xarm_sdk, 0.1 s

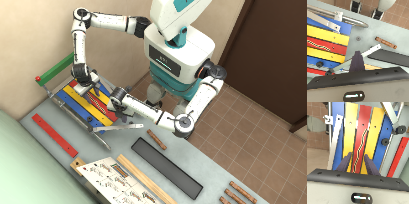R 470 -228 155, -1 1 -100, 100 4 -1, 52. L 449 1 163, 0 0 -100, -44 90 0, 0. Base. Camera 711 422 1255, -36 -31 -88, -67 74 2
right.set_servo_cartesian([470.1, -227.7, 155.2, -179.6, -0.4, 92.1])
right.set_gripper_position(342)
left.set_servo_cartesian([449.1, 0.8, 163.2, 179.9, -0.1, -154.1])
left.set_gripper_position(0)
base.move(0.0, 0.0, 0.0)

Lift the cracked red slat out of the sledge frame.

right.set_servo_cartesian([472.2, -229.5, 151.0, -180.0, -0.2, 92.1])
left.set_servo_cartesian([454.8, -16.1, 163.6, 179.9, -0.1, -131.6])
base.move(0.1, 0.0, 0.0)
